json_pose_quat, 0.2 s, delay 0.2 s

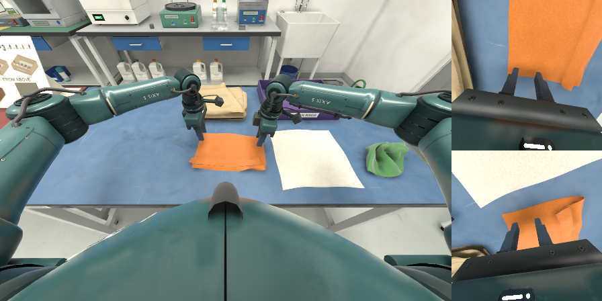R 499 -131 40, 1 8 -100, -99 10 0, 33. L 528 92 41, -1 -9 -100, -99 12 0, 34. Base. Head 0 52. Camera 105 0 467, 62 0 -78, 0 -100 0
{"right": {"position": [0.499, -0.131, 0.040], "rotation": [0.031, -0.669, 0.743, 0.026], "gripper": 0.033}, "left": {"position": [0.528, 0.092, 0.041], "rotation": [0.031, 0.663, -0.748, 0.031], "gripper": 0.034}, "base": [0.000, 0.000, 0.000], "head": [-0.001, 0.900]}

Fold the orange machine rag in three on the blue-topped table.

{"right": {"position": [0.517, -0.133, 0.063], "gripper": 0.034}, "left": {"position": [0.545, 0.090, 0.065], "rotation": [0.030, 0.663, -0.747, 0.031]}, "head": [-0.004, 0.899]}
